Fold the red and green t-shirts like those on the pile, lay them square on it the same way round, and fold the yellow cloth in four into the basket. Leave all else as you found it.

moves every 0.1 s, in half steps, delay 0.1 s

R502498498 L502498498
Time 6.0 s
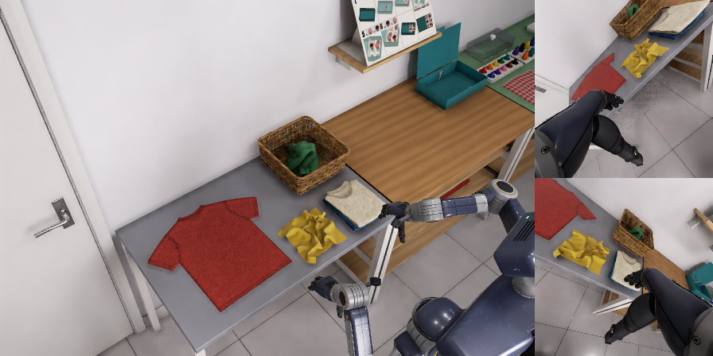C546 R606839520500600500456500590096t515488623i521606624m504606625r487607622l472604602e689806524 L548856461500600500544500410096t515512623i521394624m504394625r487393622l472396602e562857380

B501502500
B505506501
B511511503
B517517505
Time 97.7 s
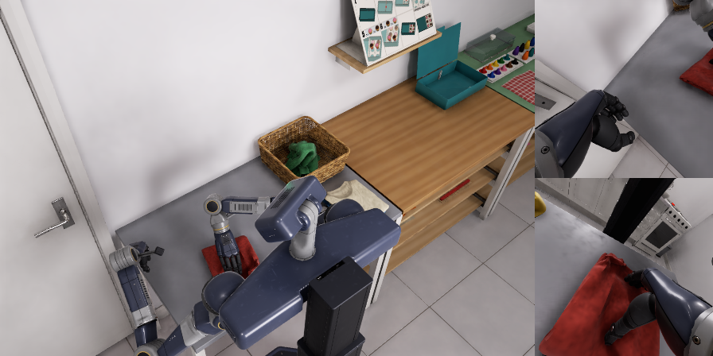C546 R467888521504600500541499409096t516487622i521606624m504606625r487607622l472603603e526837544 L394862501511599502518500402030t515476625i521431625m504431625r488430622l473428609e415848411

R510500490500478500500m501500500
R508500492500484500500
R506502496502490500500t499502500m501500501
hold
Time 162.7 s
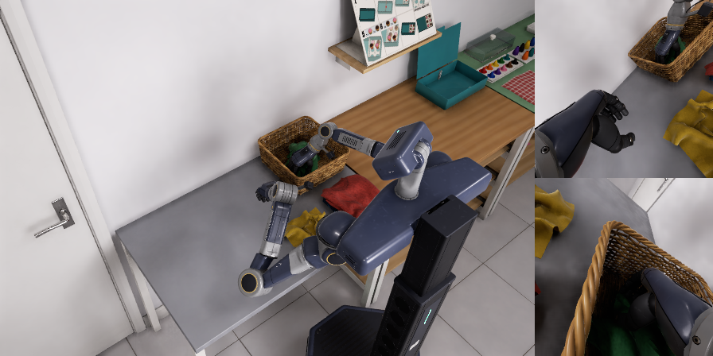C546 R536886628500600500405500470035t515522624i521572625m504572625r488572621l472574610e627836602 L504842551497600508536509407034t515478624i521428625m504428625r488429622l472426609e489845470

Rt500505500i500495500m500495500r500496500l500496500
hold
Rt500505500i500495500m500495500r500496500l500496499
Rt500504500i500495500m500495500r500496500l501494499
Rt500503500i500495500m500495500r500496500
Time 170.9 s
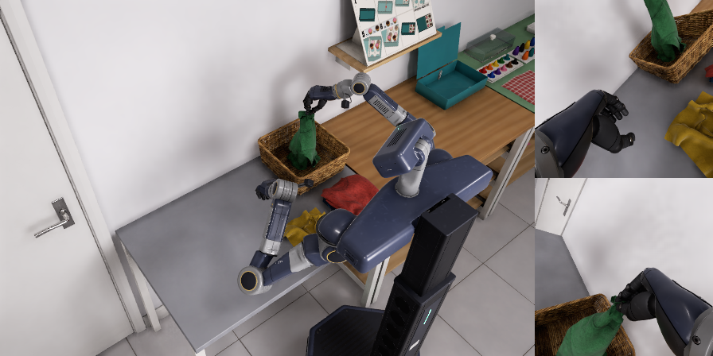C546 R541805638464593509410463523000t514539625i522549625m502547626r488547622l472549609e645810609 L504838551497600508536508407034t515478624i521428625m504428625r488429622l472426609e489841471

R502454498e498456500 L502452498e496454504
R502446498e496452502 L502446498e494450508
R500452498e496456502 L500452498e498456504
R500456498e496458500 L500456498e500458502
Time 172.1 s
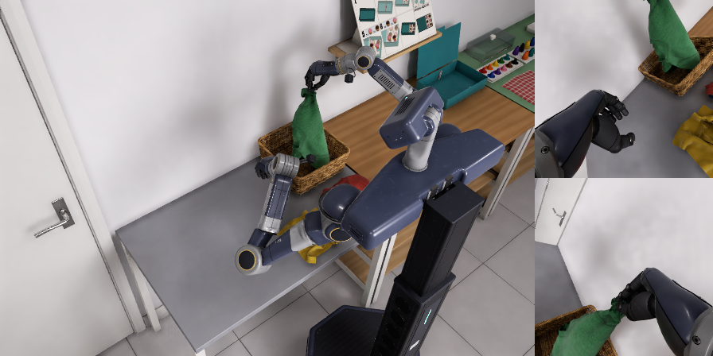C546 R541777638464593509410463523000t514539625i522549625m502547626r488547622l472549609e644782609 L504809551497600508536508407034t515478624i521428625m504428625r488429622l472426609e488813471

R502458498e498462500 L502460498e500460502
R502458498e498462500 L502458498e500460502
R502456498e498458500 L502458498e500458502
R502460496e498460500 L502460498e502460500
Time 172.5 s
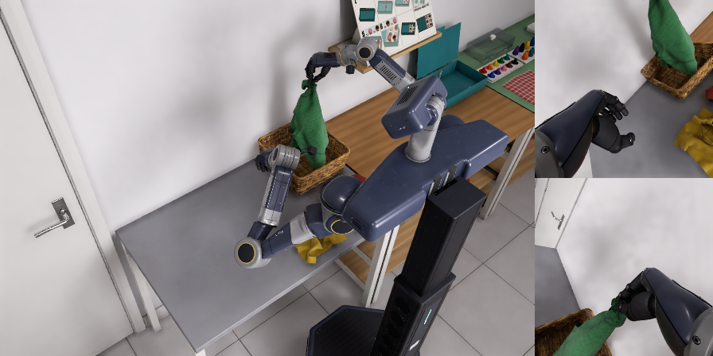C546 R541766638464593509410463523000t514539625i522549625m502547626r488547622l472549609e644773609 L505799551497600508536508407034t515478624i521428625m504428625r488429622l472426609e488804472

R502460498e498460500 L500460498e502460500
R502458498e498460500 L500458498e500460500
R500458498e498458500 L502458498e500460500
R500456496e498458500 L502458498e500458502
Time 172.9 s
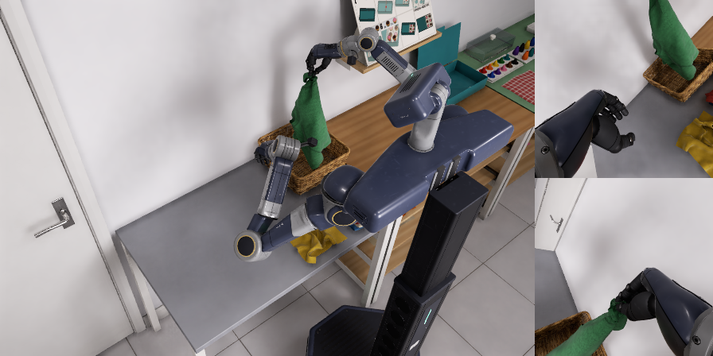C546 R541759638464593509410463523000t514539625i522549625m502547626r488547622l472549609e644764609 L504791551497600508536509407034t515478624i521428625m504428625r488429622l472426609e488795471

R502456496e498458500 L502458498e500458502
R502456498e498458500 L502456498e498458502
R502458498e498460500 L502456498e500458502
R502458498e498460500 L500458498e500458500
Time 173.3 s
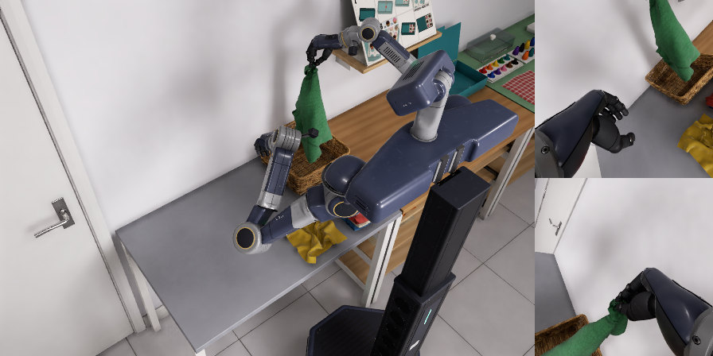C546 R541750638464593509410463523000t514539625i522549625m502547626r488547622l472549609e644755609 L504782552497600508536509407034t515478624i521428625m504428625r488429622l472426609e488785472

R502460496e498462500 L500462496e502462498
R502466498e500466500 L502468496e504468496
R502476498e500474498 L502476498e506474494
R502486498e500484500 L502486498e504484496
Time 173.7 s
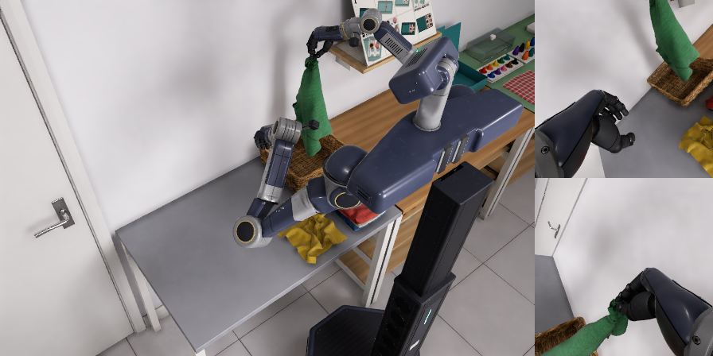C546 R541743638464593509410463523000t514539625i522549625m502547626r488547622l472549609e645748609 L504775551497600508536509407034t515478624i521428625m504428625r488429622l472426609e489778471

hold
R500496498
hold
hold
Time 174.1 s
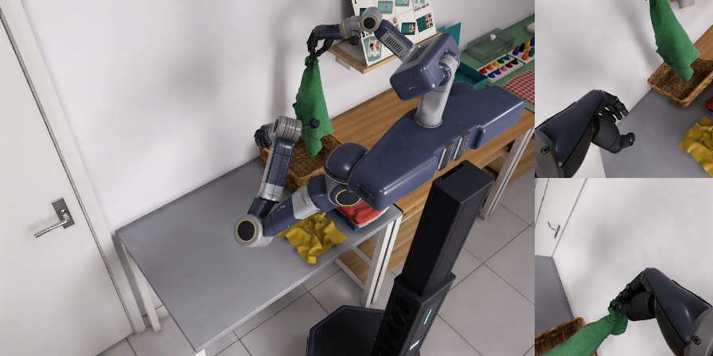C546 R541742639464593509410463523000t514539625i522549625m502547626r488547622l472549609e645747609 L505775551497600508536508407034t515478624i521428625m504428625r488429622l472426609e489778470

hold
hold
hold
hold
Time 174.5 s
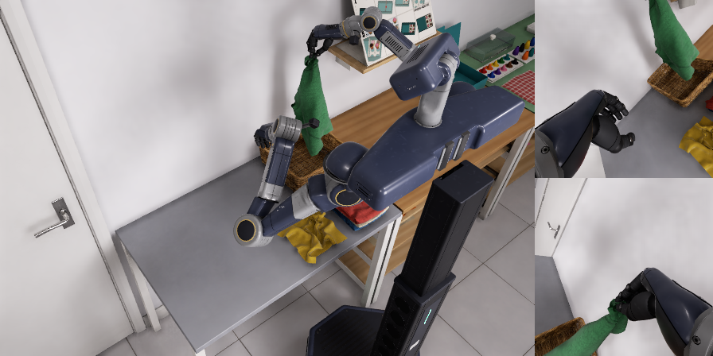C546 R541742638464593509410463523000t514539625i522549625m502547626r488547622l472549609e645747609 L505775551497600508536508407034t515478624i521428625m504428625r488429622l472426609e489778470

hold
hold
hold
hold
hold
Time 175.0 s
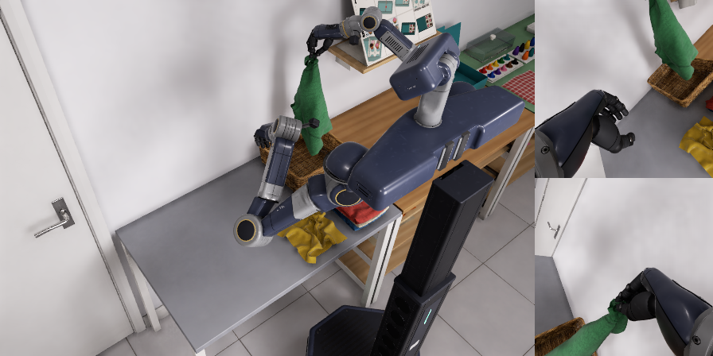C546 R541742638464593509410463523000t514539625i522549625m502547626r488547622l472549609e645747609 L504775551497600508536508407034t515478624i521428625m504428625r488429622l472426609e489778470

R504492496500500502500
R504486494
R504478492502502504500
R504468492504504506500
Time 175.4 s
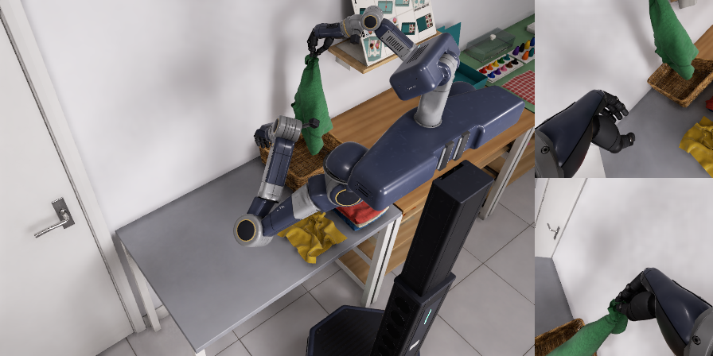C546 R541740638463592510411461524000t514539625i522549625m502547626r488547622l472549609e645746609 L504775551497600508536508407034t515478624i521428625m504428625r488429622l472426609e489778470

R504458490504504508500
R504454490502504510500
R504454490502504510500
R506454488504504508500
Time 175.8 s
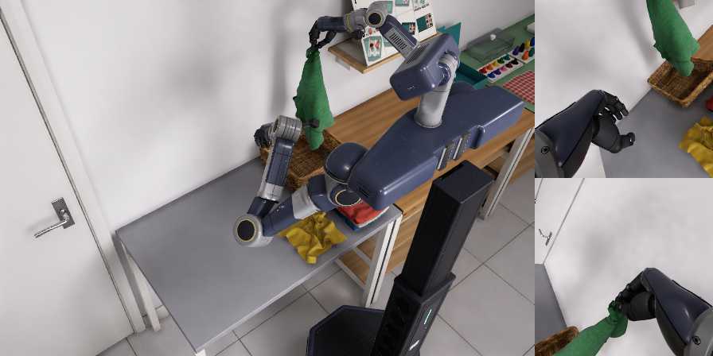C546 R541729636456589513415454526000t514539625i522549625m502547626r488547622l472549609e646744609 L505775551497600508536509407034t515478624i521428625m504428625r488429622l472426609e489778470

R506452488504504508500e504480502
R504454488502504508500e504478502
R504458490502504508500
R504464492502504508500
